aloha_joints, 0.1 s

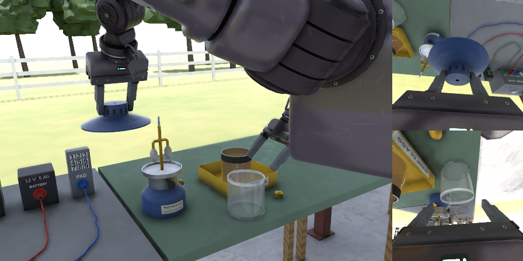R joints 79 105 -110 135 -30 9 52, 341 -226 146, 34 62 -71, -87 49 1, 110. L joints 125 47 -105 119 -70 3 143, 508 126 341, 45 -17 -88, 36 93 0, 53. Torso joints 825. Base. Camera -54 536 452, 62 -75 -25, -78 -63 -4
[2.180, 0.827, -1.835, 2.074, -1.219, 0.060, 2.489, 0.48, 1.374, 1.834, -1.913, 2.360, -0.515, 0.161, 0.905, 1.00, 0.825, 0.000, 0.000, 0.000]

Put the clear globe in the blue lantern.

[2.180, 0.827, -1.834, 2.074, -1.219, 0.060, 2.489, 0.43, 1.352, 1.741, -1.954, 2.326, -0.443, 0.107, 0.914, 1.00, 0.825, 0.000, 0.000, 0.000]
